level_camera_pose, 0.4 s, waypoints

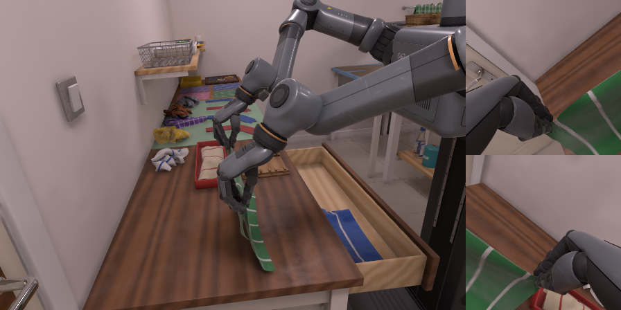R -39 337 839, 0 100 0, -100 0 -7, 0, tips 16 40 124, 24 51 125, 6 52 125, -13 48 121. L -10 336 523, 1 100 0, 100 -1 8, 0, tips 15 -39 124, 24 -51 125, 6 -51 125, -13 -48 121. Base. Camera 1325, -3 41 91, 100 8 0
R490584460500600500400500493000t500500500i500500500m500500500r500500500 L498584381501600500600499508000t500500500i500500500m500500500r500500500 B500500500

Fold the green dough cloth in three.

R490579460500600500400500493000t505530487i498482492m500491495 L497579381501600500600499508000t505470487i499518492m500508496
